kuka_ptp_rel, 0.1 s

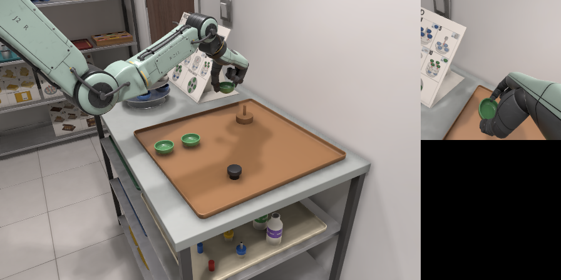R joints 4 25 84 4 -69 17, 764 6 134, 8 24 -97, 96 -28 1, 30, tips 19 22 148, 20 89 150, 8 54 76, -14 52 67. Torso joints 760. Base. Camera -34 -709 562, 61 61 -51, 69 -72 -3

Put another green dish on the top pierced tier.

PTP_REL {A1 -2.22, A2 -0.19, A3 1.03, A4 -0.97, A5 -0.66, A6 1.19}
GRIP(15.0)
SET_thumb({thumb_x -0.2, thumb_y -1.5, thumb_z 0.1})
SET_index({index_x -0.4, index_y 1.1, index_z -0.3})
